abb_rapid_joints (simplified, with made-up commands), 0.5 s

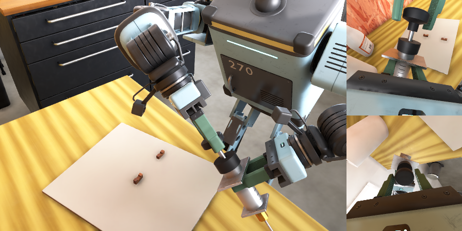R joints 131 -4 -83 46 -53 71 83, 581 157 236, -5 70 -71, -57 -61 -56, 55. L joints -36 116 69 111 104 -34 151, 577 220 170, 57 -59 -58, -82 -43 -37, 38. Torso joints 411. Base. Camera 947 381 648, -58 -51 -63, -66 75 -1
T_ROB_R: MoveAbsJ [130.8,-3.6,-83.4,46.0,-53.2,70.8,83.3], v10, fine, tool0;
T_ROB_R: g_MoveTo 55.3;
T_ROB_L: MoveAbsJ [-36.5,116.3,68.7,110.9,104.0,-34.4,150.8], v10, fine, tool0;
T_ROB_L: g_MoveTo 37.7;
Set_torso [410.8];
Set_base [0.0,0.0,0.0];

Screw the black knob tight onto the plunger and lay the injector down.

T_ROB_R: MoveAbsJ [127.9,-4.0,-76.2,46.3,-61.3,73.5,17.7], v60, fine, tool0;
T_ROB_L: MoveAbsJ [-36.3,116.2,68.7,111.0,103.9,-34.4,150.9], v10, fine, tool0;
T_ROB_L: g_MoveTo 28.3;
Set_base [-0.1,-0.1,0.0];
